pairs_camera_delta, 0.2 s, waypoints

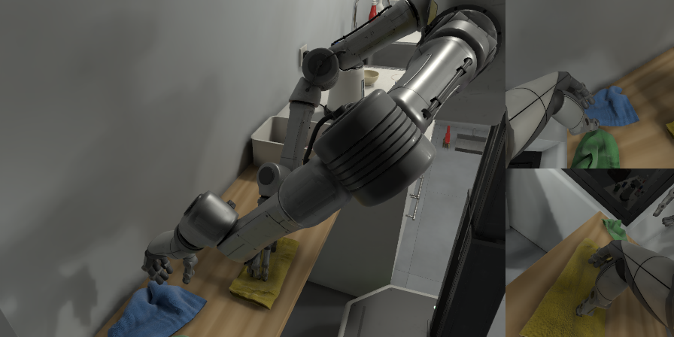R 44 256 1076, 6 86 51, -38 49 -78, 92, tips 10 -3 134, 25 105 136, 7 105 136, -12 105 132. L -164 228 842, 3 83 55, 93 18 -33, 31, tips 15 -27 134, 25 -75 135, 6 -74 135, -11 -75 131. Camera 818, -6 -84 -54

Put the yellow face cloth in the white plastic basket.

R: position x=-1 y=+1 z=+1 rotation rx=+0.0 ry=+0.0 rz=+0.3 grip=-2 thumb thumb_x=+0 thumb_y=+4 thumb_z=+1 index index_x=+0 index_y=-2 index_z=+1 middle middle_x=+0 middle_y=+0 middle_z=+0 ring ring_x=+0 ring_y=-2 ring_z=+0 | L: position x=+0 y=+0 z=+0 grip=-1 thumb thumb_x=+0 thumb_y=+0 thumb_z=+0 index index_x=+0 index_y=+0 index_z=+0 middle middle_x=+0 middle_y=+0 middle_z=+0 ring ring_x=+0 ring_y=+0 ring_z=+0
